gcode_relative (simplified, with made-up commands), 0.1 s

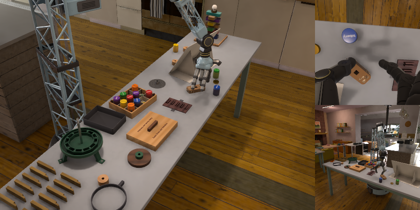R 611 -582 105, 0 -14 -99, -92 -39 6, 57, tips 0 -41 176, 30 125 156, 0 39 178, -30 124 157. Base. Camera -704 -1763 1194, 50 63 -59, 79 -61 1

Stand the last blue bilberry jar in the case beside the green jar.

G91 G1 X15.8 Y-9.1 Z-2.3 A0.0 B0.0 C-1.9 S57.4
